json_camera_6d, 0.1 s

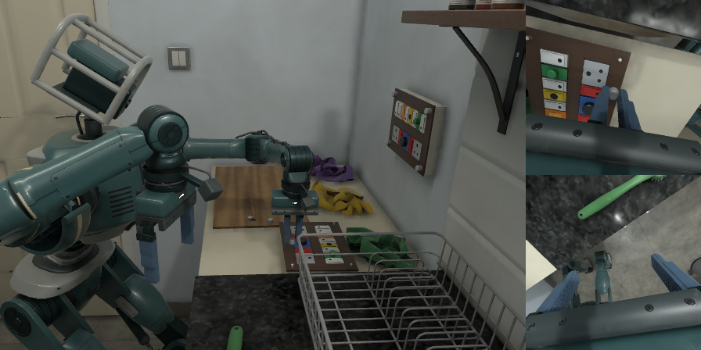R -148 128 686, -2 93 36, -28 34 -90, 110. L 74 156 1061, -3 93 37, -100 -1 -5, 15. Base. Camera 617, 2 -93 -36
{"right": {"position": [-0.148, 0.128, 0.686], "rotation": [0.960, 0.117, -0.254, -0.279, 0.339, -0.898], "gripper": 0.110}, "left": {"position": [0.074, 0.156, 1.061], "rotation": [0.038, 0.369, -0.929, -0.999, -0.011, -0.045], "gripper": 0.015}, "base": [0.000, 0.000, 0.000]}

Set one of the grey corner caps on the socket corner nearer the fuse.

{"right": {"position": [-0.148, 0.128, 0.686], "rotation": [0.960, 0.117, -0.254, -0.279, 0.340, -0.898], "gripper": 0.110}, "left": {"position": [0.074, 0.173, 1.027], "rotation": [0.036, 0.361, -0.932, -0.999, -0.009, -0.042], "gripper": 0.000}, "base": [0.000, 0.000, 0.000]}
